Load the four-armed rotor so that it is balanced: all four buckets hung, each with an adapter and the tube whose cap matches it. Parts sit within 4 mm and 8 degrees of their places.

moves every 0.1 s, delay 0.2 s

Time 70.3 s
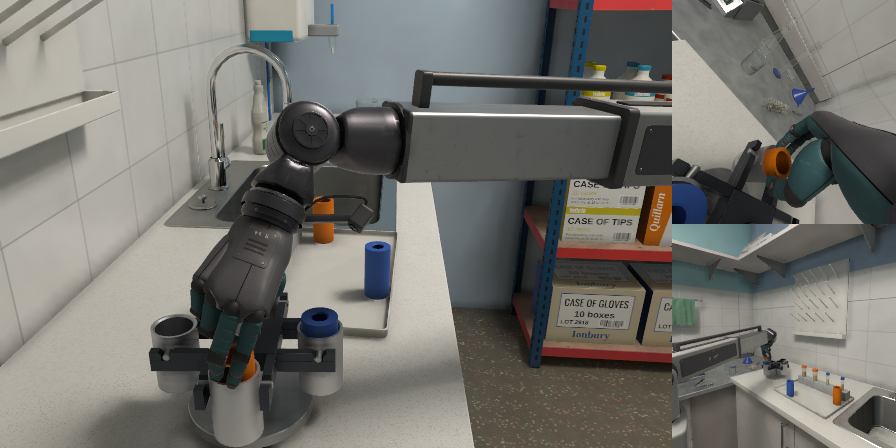C522 R472583377468595505484499401038t516520622i524573623m506573624r492529564l483531555e513538410

Rt500496500i500507500m500506499r499501507l500499505
Rt500498500i500507500m500504499r499501506l500500509
Ri500502500r500500506l500500508
R499499501i500499500r500501507l500502508
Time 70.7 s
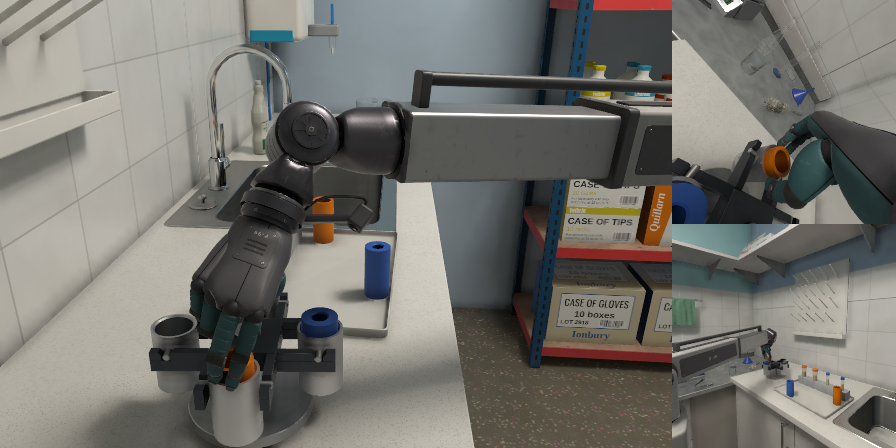C522 R472583377468595505484499401046t515516622i524578623m506577623r492529566l483530557e513538410

R499492501i500498500r499502506
R500484503l500502505
R506478514500501500500r500501502
R512477528500503500500t500499500i500501500m500502500r500500501
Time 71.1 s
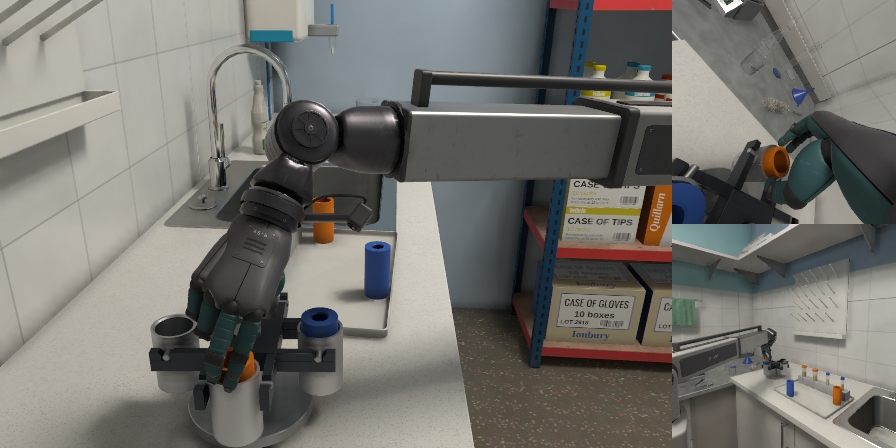C522 R472582377468595505484499401047t515516622i524579623m506579623r492530576l482531567e513537410

R519483541500504499500
R522490549500505499500m500501500l500500501
R523496551500505500500
R524498552500505500500
